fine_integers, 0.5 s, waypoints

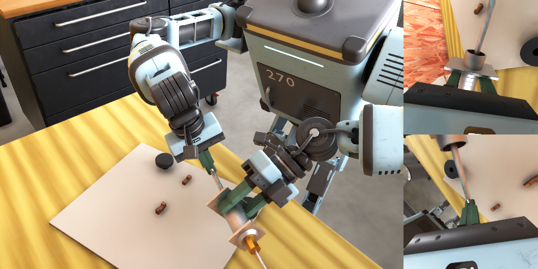R 511 18 86, -25 24 -94, 82 -47 -33, 0. L 589 137 103, 73 -35 -58, -46 38 -80, 38. Base. Camera 947 381 648, -58 -51 -63, -66 75 -1
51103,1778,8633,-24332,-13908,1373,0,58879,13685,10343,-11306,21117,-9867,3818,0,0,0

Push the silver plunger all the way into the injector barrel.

53262,5831,9403,-24197,-13830,917,47,57881,12164,10228,-11149,21419,-10186,2835,-4,-10,-1
